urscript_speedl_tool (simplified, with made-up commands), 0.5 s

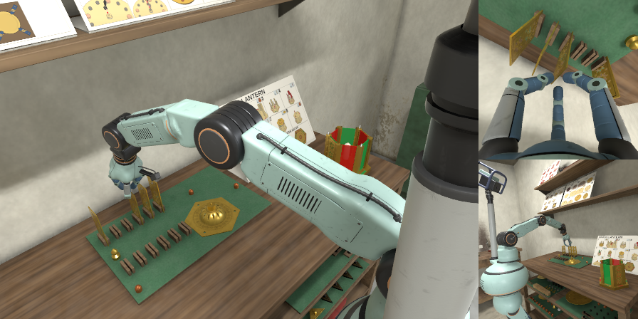R -370 633 779, -25 93 26, -72 0 -69, 18, tips 0 -17 146, 15 9 147, -15 9 147. Base. Camera 1587, -3 57 82, 100 5 0

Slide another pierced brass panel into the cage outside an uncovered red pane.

speedl(in_tool([0.012, -0.001, 0.029, 0.00, 0.00, 0.00]), a=5)
rq_move(252)
set_thumb([0.000, 0.016, 0.000])
set_index([-0.014, -0.007, 0.000])
set_middle([0.016, -0.009, 0.000])
set_base([0.000, 0.000, 0.000])
